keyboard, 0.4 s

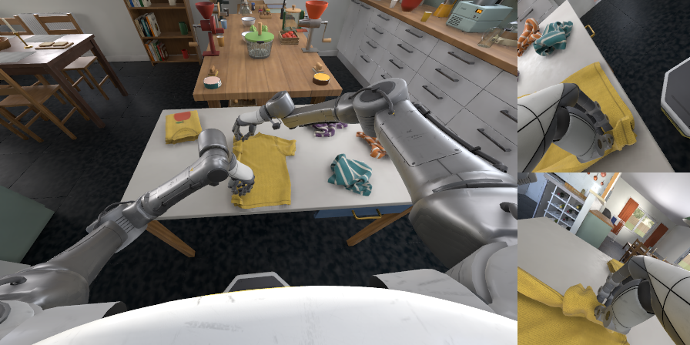R -76 530 588, -29 96 -2, -96 -29 7, 0, tips 18 47 132, 25 62 134, 6 61 134, -11 58 132. L -78 557 330, -29 96 -2, -94 -30 -14, 0, tips 18 -45 132, 24 -61 134, 7 -60 134, -11 -58 131. Base. Camera 1412, 0 80 60, 100 0 0

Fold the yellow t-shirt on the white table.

R> d25 f31 w2 j5 L> d12 f17 w1 j5 index 0 1 1 ring 0 1 0
